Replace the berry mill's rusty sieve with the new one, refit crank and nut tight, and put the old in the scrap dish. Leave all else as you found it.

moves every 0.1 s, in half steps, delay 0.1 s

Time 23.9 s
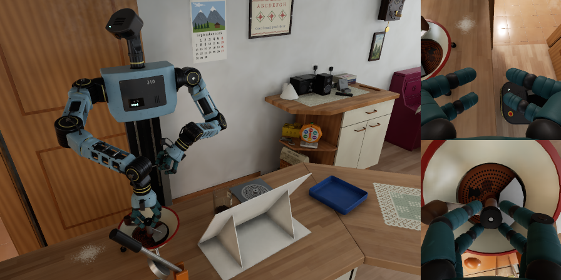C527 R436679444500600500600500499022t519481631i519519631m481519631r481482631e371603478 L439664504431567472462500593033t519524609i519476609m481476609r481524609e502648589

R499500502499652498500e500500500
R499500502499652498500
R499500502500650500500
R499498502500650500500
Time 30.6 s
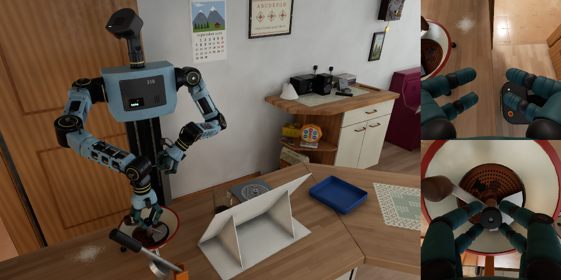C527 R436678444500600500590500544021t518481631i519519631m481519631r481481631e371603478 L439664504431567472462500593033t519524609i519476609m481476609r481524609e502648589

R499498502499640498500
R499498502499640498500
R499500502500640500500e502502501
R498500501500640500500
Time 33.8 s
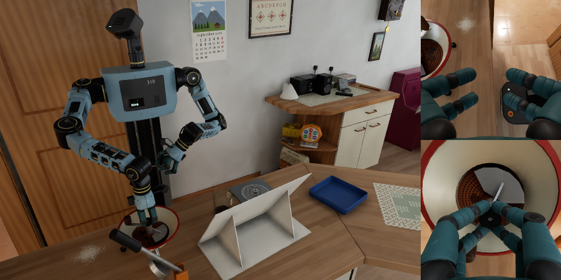C527 R436678444500600500553500415001t519491629i519508630m481508630r481491630e370604478 L439664504431567472462500593033t519524609i519476609m481476609r481524609e502648589

R497498503500350500500
R497498503500348500500
R497496503500348500500
R497496503500348500500e506494498
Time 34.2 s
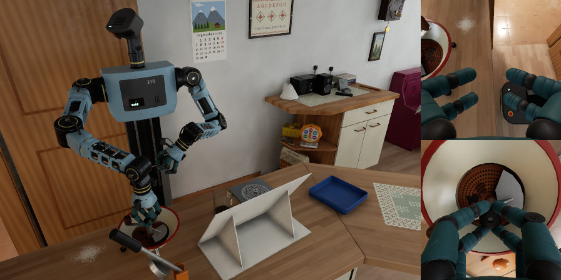C527 R436678444500600500598500482001t519491629i519508630m481508630r481491630e371603478 L439664504431567472462500593033t519524609i519476609m481476609r481524609e502648589

R497496503498348501500
R497496503498348501500
R497496503498350501500
R496496501500350500500e506492498
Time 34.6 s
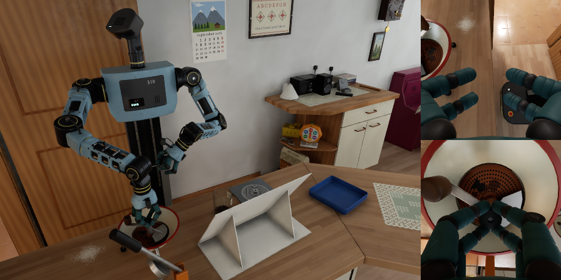C527 R436678444500600500580500561001t519492629i519508630m481508630r481491630e370602478 L439664504431567472462500593033t519524609i519476609m481476609r481524609e502648589

R496496501500350500500
R496496501500348500500
R498496501498348501500
R498496501498348501500
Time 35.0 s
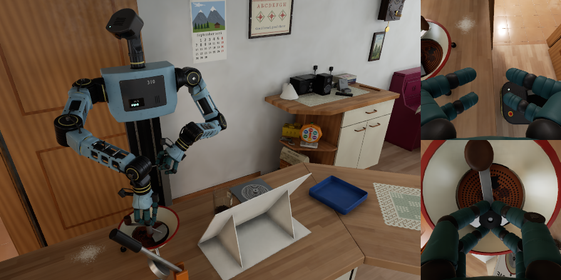C527 R436678444500600500509500600001t519492629i519508630m481508630r481491630e371601478 L439664504431567472462500593033t519524609i519476609m481476609r481524609e502649589

R498498501498356501500e506496500
R498498501500394500500
hold
hold
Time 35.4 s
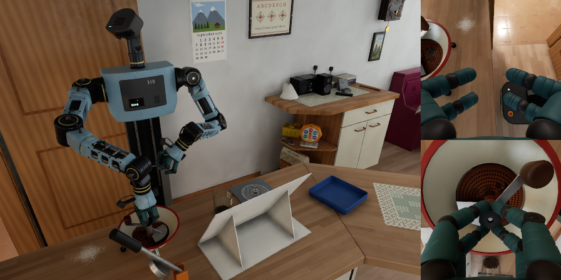C527 R436678444500600500437500577001t519492629i519508630m481508630r481491630e371601478 L439664504431567472462500593033t519524609i519476609m481476609r481524609e502648589

hold
hold
hold
Rt499504499i500490496m500491496r500509496
Rt499500500i500497498m500498498r500503498
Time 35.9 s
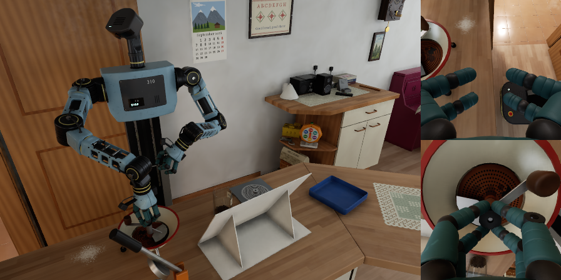C527 R436678444500600500429500570001t519492629i519508630m481508630r481491630e371601478 L439664504431567472462500593033t519524609i519476609m481476609r481524609e502648589

Rt499495501i500504500m500505500r500496500
Rt499493501i500507501m500507501r500494501
Rt499493501i500507501m500508501r500493501
Rt500494501i500507501m500507501r500494501
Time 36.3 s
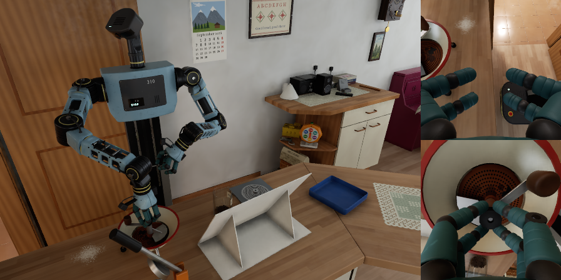C527 R436678444500600500429500570006t519488630i519511630m481511630r481489630e371601478 L439664504431567472462500593033t519524609i519476609m481476609r481524609e502648589

R497498503500522500500t500494501i500509501m500510501r500494501
R497498503500564500500t500497500i500505500m500508500
R499498502500604500500i500502500m500503500r500498500
R499498502500628500500i500499500m500499500e501502502
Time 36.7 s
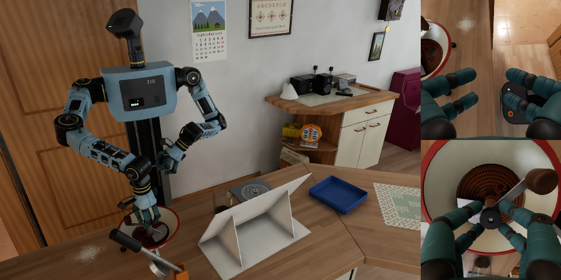C527 R436678444500600500437500578022t519481631i519520631m481520631r481482631e371601478 L439664504431567472462500593033t519524609i519476609m481476609r481524609e502648589

R501498504500638500500
R499500504500640500500
R499500502500640500500e501502502
R499500502500640500500
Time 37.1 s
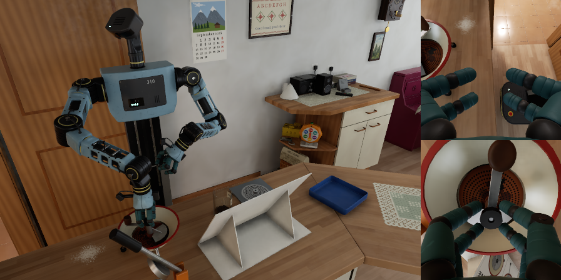C527 R436678444500600500504500600022t518481631i519519631m481519631r481481631e371601478 L439664504431567472462500593033t519524609i519476609m481476609r481524609e502648589

R499498502500642500500
R499498502500642500500
R499498502500642500500e501502502
R499498502500640500500
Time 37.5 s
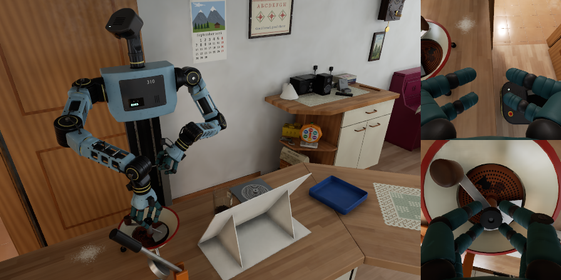C527 R436678444500600500573500568021t518481631i519519631m481519631r481481631e371602478 L439664504431567472462500593033t519524609i519476609m481476609r481524609e502648589

R499498502500640500500
R499498502500642500500e502504501
R499498502500642500500
R499498502499642498500
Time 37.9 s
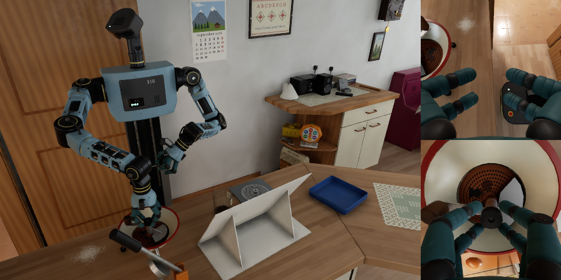C527 R436678444500600500600500498021t518481631i519519631m481519631r481481631e371603478 L439664504431567472462500593033t519524609i519476609m481476609r481524609e502648589

R499498502499640498500e500504500
R499500502500640500500
R499500502500642500500
R499500502500642500500e504502501
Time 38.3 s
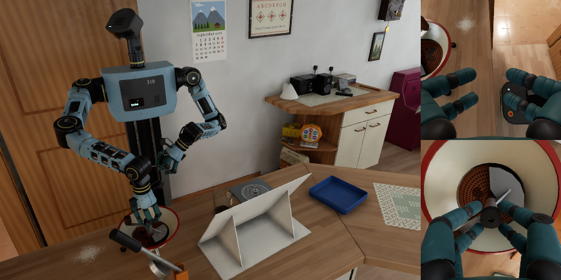C527 R436678444500600500570500428021t518481631i519519631m481519631r481481631e370603478 L439664504431567472462500593033t519524609i519476609m481476609r481524609e502648589

R499498502500642500500
R499498502500640500500
R499498502500640500500
R499498502500640500500e502504501
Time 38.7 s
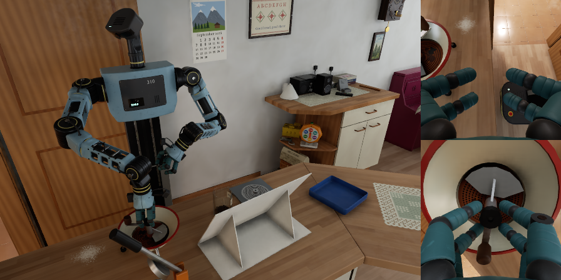C527 R436678444500600500499500400021t518481631i519519631m481519631r481481631e370604478 L439664504431567472462500593033t519524609i519476609m481476609r481524609e502648589

R499498502498642501500t500501500i500496499m500497499r500503499
R499498502498642501500t500504498i500491497m500492497r500508497
R499500502498642501500t500504500i500495500m500495500r500505500
R499500502499642498500i500496501e502504499
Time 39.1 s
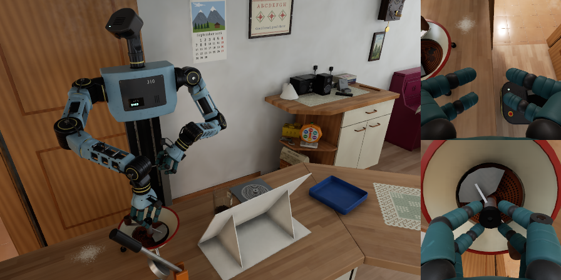C527 R436678444500600500429500429018t518482630i519516631m481517630r481484630e370605479 L439664504431567472462500593033t519524609i519476609m481476609r481524609e502648589

R499500502499618498500t500502501i500503501m500498501r500501501
R501498502500574500500t500503501m500497501r500497501
Rt500504500m500496500
R499498502500508500500t500501499i500495499m500497499r500503499
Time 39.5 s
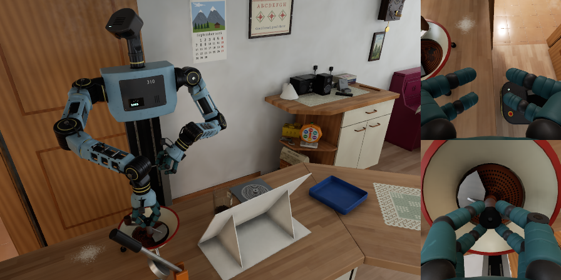C527 R436678444500600500401500488013t518485631i519515631m481513631r481487631e370605479 L439664504431567472462500593033t519524609i519476609m481476609r481524609e502648589

R499498502500474500500t500504498i500489497m500492496r500509497
R499498502500428500500t500506497i500485495m500488494r500514495
R499498502500388500500t500507497
R499498502500362500500i500492496r500510496
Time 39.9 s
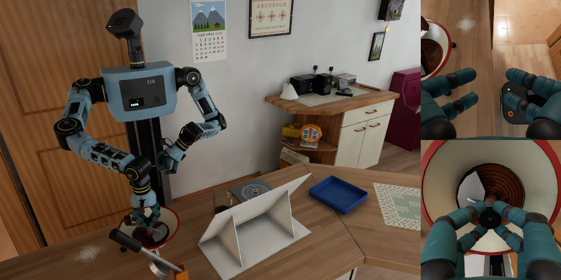C527 R436678444500600500402500480006t519487630i519509630m481511630r481489630e370605479 L439664504431567472462500593033t519524609i519476609m481476609r481524609e502648589

R499496502500352500500i500492496e504494499
R499496502500350500500
R499496502499348498500e503488497
R499496504499348498500
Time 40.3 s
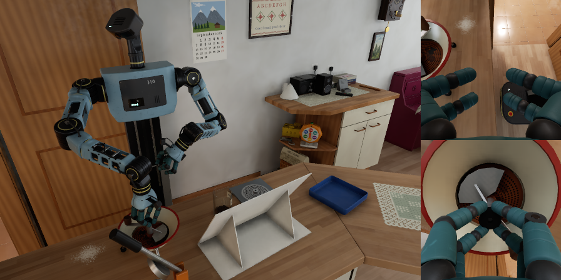C527 R436678444500600500444500417004t519488630i519508629m481510630r481490630e370605479 L439664504431567472462500593033t519524609i519476609m481476609r481524609e502648589

R499496502500348500500
R499496502500350500500
R499496502500350500500e506494498
R497496503500348500500
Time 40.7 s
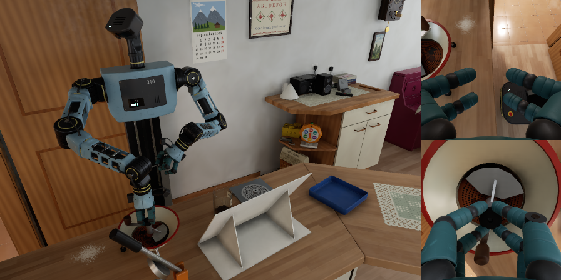C527 R436678444500600500523500403004t519488630i519509629m481510630r481490630e370604478 L439664504431567472462500593033t519524609i519476609m481476609r481524609e502648589

R497496503500348500500
R497496503500348500500
R497496503500350500500e504492499
R497496503500350500500
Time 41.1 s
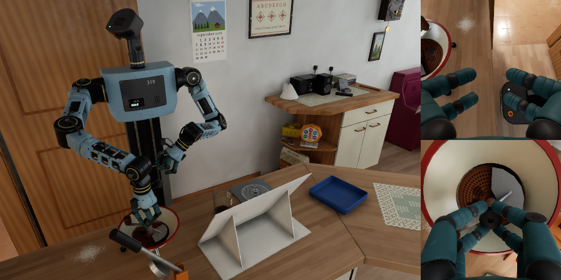C527 R436678444500600500588500452004t519488630i519509629m481510630r481491630e370603478 L439664504431567472462500593033t519524609i519476609m481476609r481524609e502648589

R497496503500348500500
R497496503500348500500
R497496503500348500500e506492498
R497496503500348500500
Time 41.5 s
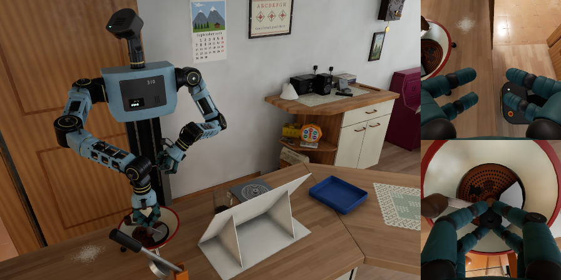C527 R436678444500600500595500532003t519489629i519509629m481510630r481491630e370602478 L439664504431567472462500593033t519524609i519476609m481476609r481524609e502648589

R497496503498348501500
R497496503498348501500
R496496501500350500500
R498496501500350500500e506496500
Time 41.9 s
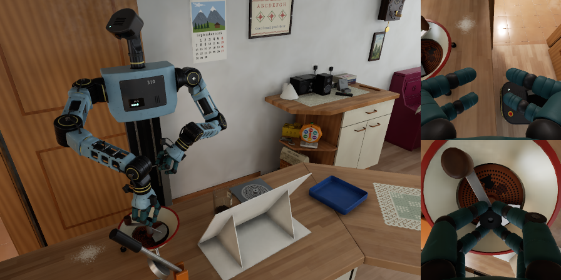C527 R436678444500600500540500592003t519489629i519509629m481510630r481491630e370601478 L439664504431567472462500593033t519524609i519476609m481476609r481524609e502648589

R498496501500350500500
R498496501500348500500
R498496501500372500500
R498496501499416498500
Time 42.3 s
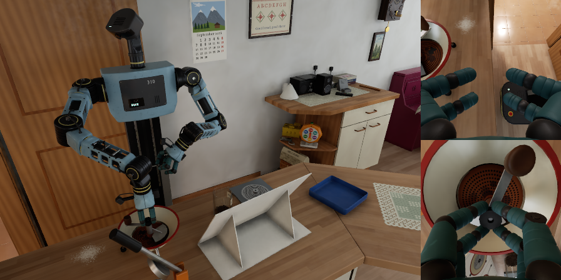C527 R436678444500600500459500591003t519489629i519509629m481510630r481491630e371601478 L439664504431567472462500593033t519524609i519476609m481476609r481524609e502648589

hold
hold
hold
hold
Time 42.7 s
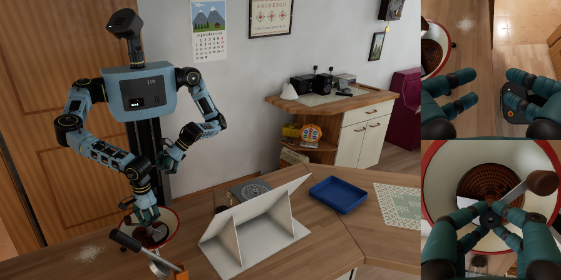C527 R436678444500600500429500571003t519489629i519509629m481510630r481491630e371601478 L439664504431567472462500593033t519524609i519476609m481476609r481524609e502648589

hold
Rt500502500i500495498m500494498r500505498
R499498502498508501500t500495501i500505501m500503500r500496500
R499496502498544501500t500485502i500517502m500515502r500484502e506494498
R499498502500586500500t500484501i500519501m500517501r500482501
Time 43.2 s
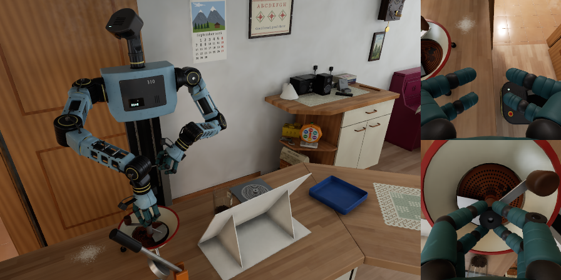C527 R436678444500600500430500572007t519487630i519510630m481512630r481489630e371601478 L439664504431567472462500593033t519524609i519476609m481476609r481524609e502648589

R499498502500620500500t500487501i500518501m500517501r500483501
R499498502500636500500t500495500i500508500m500508500r500492500
R499498502500640500500i500502500m500502500r500498500e502502501
R499498502500642500500t500501500i500499500
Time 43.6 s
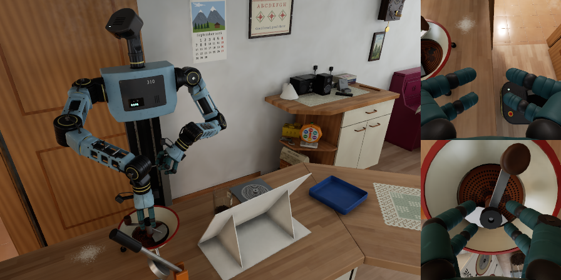C527 R436678444500600500485500599039t519473631i519528631m481528631r481472631e371601478 L439664504431567472462500593033t519524609i519476609m481476609r481524609e502648589

R499498502500642500500
R499498502500642500500r500501500e504500501
R499498502500640500500
R499498502500640500500
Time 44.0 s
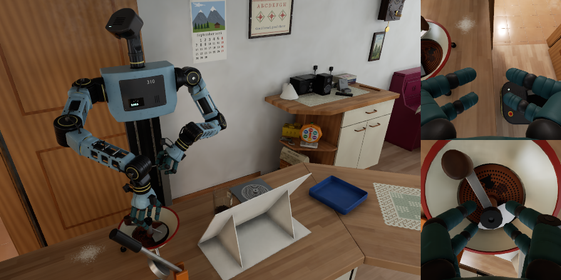C527 R436678444500600500559500580037t519474631i519527631m481527631r481473631e371602478 L439664504431567472462500593033t519524609i519476609m481476609r481524609e502648589

R499498502499640498500
R499498502499642498500e502502499
R499498502499642498500
R499498502500642500500
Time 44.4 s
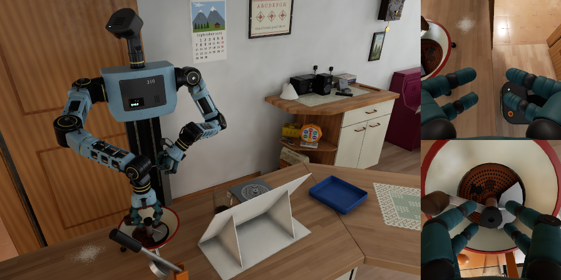C527 R436678444500600499599500516037t519474631i519527631m481527631r481473631e370602478 L439664504431567472462500593033t519524609i519476609m481476609r481524609e502648589

R496498499502642499500
R493498496502642499500e501504502
R488498495499640498500
R485498498500640500500
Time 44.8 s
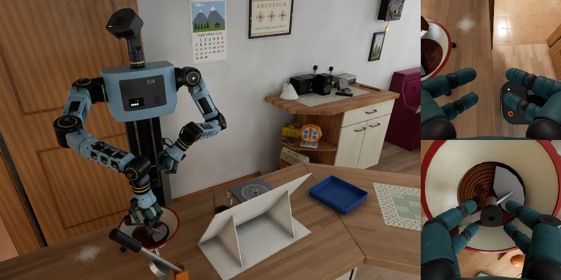C527 R436678443500600500581500442037t519474631i519527631m481527631r481473631e370603478 L439664504431567472462500593033t519524609i519476609m481476609r481524609e502648589

R483498505500640500500e484504500
R482498509500642500500e481500499
R484498517500642500500e477502500
R487498520500642500500t500505500i500495500m500495500r500505500e481500499
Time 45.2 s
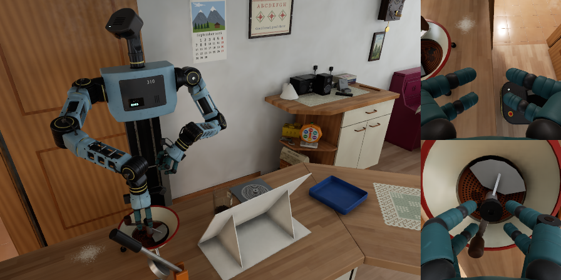C527 R433677443500600500517500401037t519474631i519527631m481527631r481473631e368603478 L439664504431567472462500593033t519524609i519476609m481476609r481524609e502648589

R494500522500642500500
R502500522500634500500t500505500m500495500r500505500
R504500515500596500500t500505500i500495500m500495500r500505500
Rt499500500i500495500m500495500r500504500
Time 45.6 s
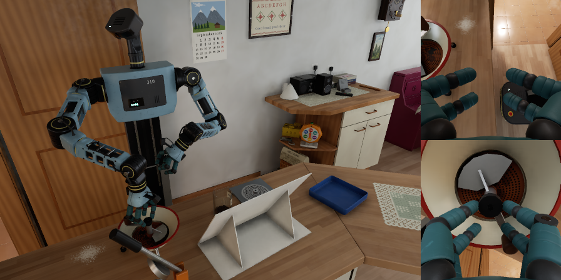C527 R432678446500600500445500417028t519478631i519523631m481522631r481478631e365603478 L439664504431567472462500593033t519524609i519476609m481476609r481524609e502648589

R501498504t500502499i500497499m500497499r500503499
R498498501500496500500t500506498i500493498m500493498r500506498
R495498497500456500500t500510497i500488496m500489496r500511496
R491498490500414500500
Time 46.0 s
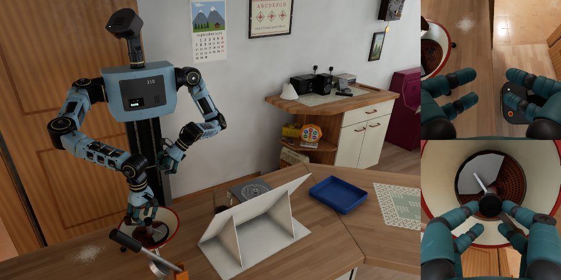C527 R433678447500600500435500424026t519479631i519521631m481517630r481483630e365604478 L439664504431567472462500593033t519524609i519476609m481476609r481524609e502648589

R492498484500380500500t500510497i500487496m500492497r500508497e506492498
R493498481500366500500e510490497
R497498480500360500500e514490498
R501498479500360500500r500501500e518492499
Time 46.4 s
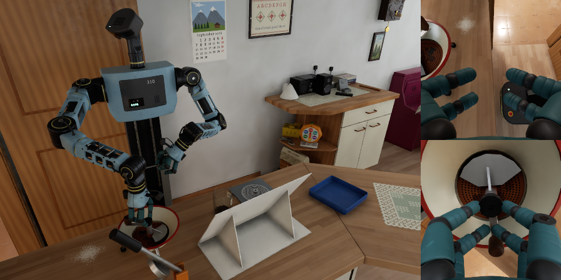C527 R432678444500600500491500400025t519480631i519521631m481508627r481492627e365603478 L439664504431567472462500593033t519524609i519476609m481476609r481524609e502648589

R505498480500360500500
R510496483498360499500
R515496486498360499500
R517498487499360498500
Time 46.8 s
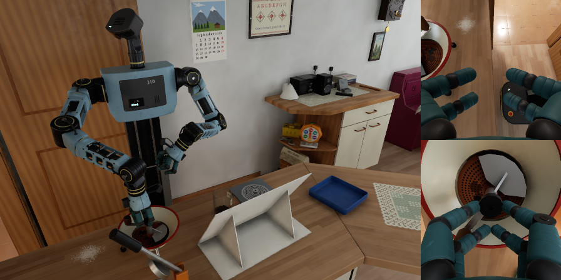C527 R433677441500600500563500422025t519480631i519521631m481508627r481492627e368602478 L439664504431567472462500593033t519524609i519476609m481476609r481524609e502648589

R518498491500358500500
R519498495500358500500e532498504
R521498501498358501500e530494503
R522496505498360501500e528494503
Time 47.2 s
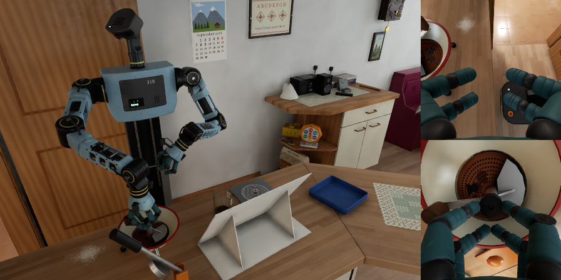C527 R436678439500600500599500489025t519480631i519521631m481508627r481492627e372603478 L439664504431567472462500593033t519524609i519476609m481476609r481524609e502648589

R521496509498360501500e522498505
R518498514500360500500e521498503
R517498516500360500500e517496502
R514498521500360500500i499486495
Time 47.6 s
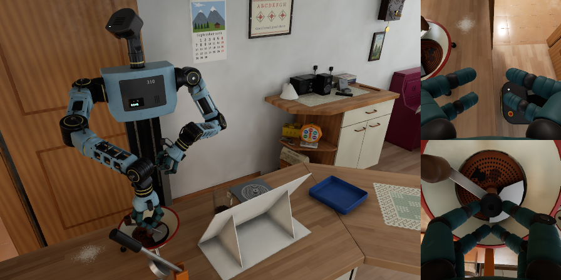C527 R439677440500600500579500561025t519480631i519521631m481508627r481492627e375602479 L439664504431567472462500593033t519524609i519476609m481476609r481524609e502648589

R510498522500360500500
R504498524500358500500
R500498525500358500500
R496498526498360501500e491492496
